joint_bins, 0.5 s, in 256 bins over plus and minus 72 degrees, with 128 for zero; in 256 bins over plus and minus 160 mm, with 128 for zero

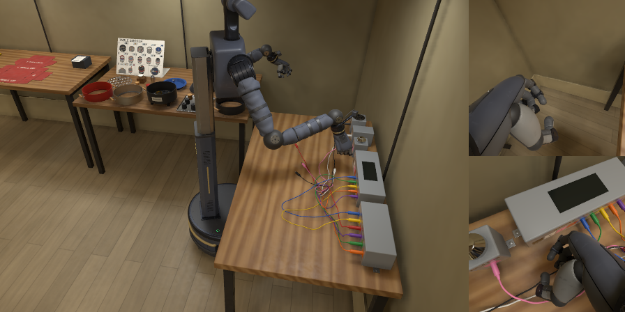R joints 20 34 -10 92 28 -87 89, 568 -353 945, 19 51 -84, 31 -84 -44, 12, tips 17 28 106, 18 66 108, 7 43 74, -10 41 65, -22 39 59. L joints -11 35 17 128 35 -78 42, 441 350 1024, 14 -31 -94, -91 -42 0, 12, tips 17 -27 107, 17 -66 108, 6 -44 74, -10 -40 66, -21 -39 60. Torso joints 832. Base. Camera -182 -1757 2032, 11 79 -60, 99 -14 -1

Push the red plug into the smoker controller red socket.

98 150 138 134 145 169 75 33 128 128 128 128 128 128 128 128 128 128 127 129 128 128 128 128 128 128 128 128 128 128 33 128 128 128 128 128 128 128 128 128 128 128 128 128 128 128 128 128 128 128
